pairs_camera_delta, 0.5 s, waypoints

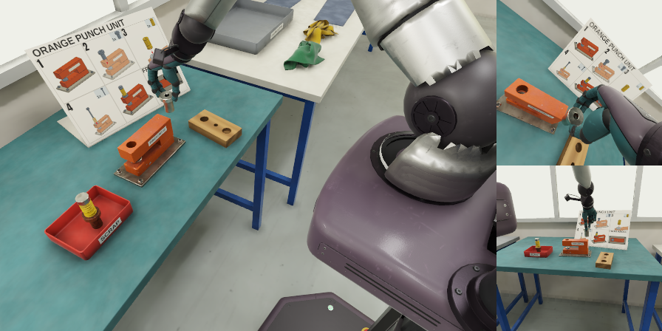R -219 -193 865, -2 69 72, -86 -38 34, 31, tips 15 22 124, 24 69 126, 6 68 125, -10 42 56, -22 42 51. Camera 683, 2 -69 -72

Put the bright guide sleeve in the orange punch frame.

position x=-81 y=+75 z=-63 rotation rx=+0.1 ry=-2.7 rz=-3.0 grip=-15 thumb thumb_x=+3 thumb_y=+24 thumb_z=-7 index index_x=-2 index_y=-13 index_z=-4 middle middle_x=-1 middle_y=-9 middle_z=-4 ring ring_x=+0 ring_y=+1 ring_z=-1 little little_x=+1 little_y=-1 little_z=+0
